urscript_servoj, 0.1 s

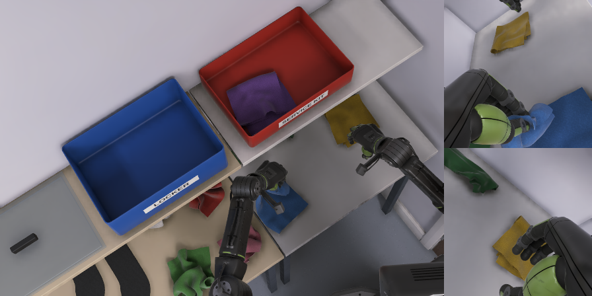R joints 14 27 -8 110 19 -78 17, 508 -281 106, 7 0 -100, 100 -2 7, 42, tips 15 18 125, 21 76 125, 4 75 125, -12 76 122, -28 77 109. L joints 65 18 -73 67 86 -57 -36, 555 -2 111, 0 -1 -100, -26 96 0, 0, tips 15 -41 125, 21 -54 126, 4 -51 126, -13 -47 121, -28 -49 109. Torso joints 469. Base. Camera 50 321 1932, 36 -13 -92, -55 -83 -10
servoj([0.2411, 0.4770, -0.1378, 1.9117, 0.3378, -1.3543, 0.2990]) # right
rq_move(143) # right
set_thumb([0.015, 0.018, 0.125]) # right
set_index([0.021, 0.076, 0.125]) # right
set_middle([0.004, 0.075, 0.125]) # right
set_ring([-0.012, 0.076, 0.122]) # right
set_little([-0.028, 0.077, 0.109]) # right
servoj([1.1364, 0.3178, -1.2722, 1.1675, 1.4990, -0.9886, -0.6242]) # left
rq_move(255) # left
set_thumb([0.015, -0.041, 0.125]) # left
set_index([0.021, -0.054, 0.126]) # left
set_middle([0.004, -0.051, 0.126]) # left
set_ring([-0.013, -0.047, 0.121]) # left
set_little([-0.028, -0.049, 0.109]) # left
set_torso([0.469])
set_base([0.000, 0.000, 0.0000])

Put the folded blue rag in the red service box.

rq_move(144) # right
set_index([0.020, 0.076, 0.125]) # right
servoj([1.1250, 0.2850, -1.2620, 1.0777, 1.4940, -0.9610, -0.6397]) # left
set_thumb([0.019, -0.074, 0.109]) # left
set_index([0.019, -0.034, 0.117]) # left
set_middle([0.005, -0.040, 0.120]) # left
